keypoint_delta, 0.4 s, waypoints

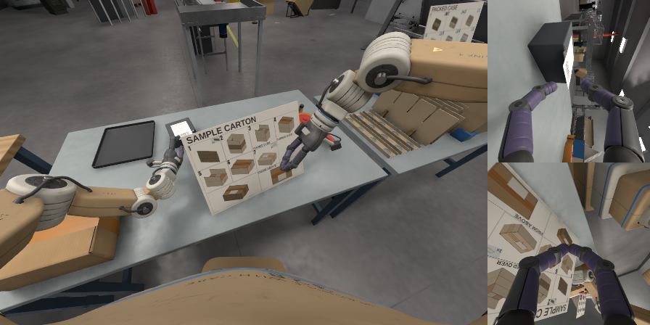R 121 390 291, -45 87 -18, -12 -26 -96, 0, tips 0 -7 145, 0 6 146. L -274 500 490, -5 18 98, -1 -98 18, 35, tips 0 26 146, 0 -25 146. Base. Head 0 52. Camera 590, 0 79 61, 100 0 0

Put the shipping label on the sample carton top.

R500500500t500503499i500497499 L503505515499508498499489502t500495500i500505500 B500500500 E499500
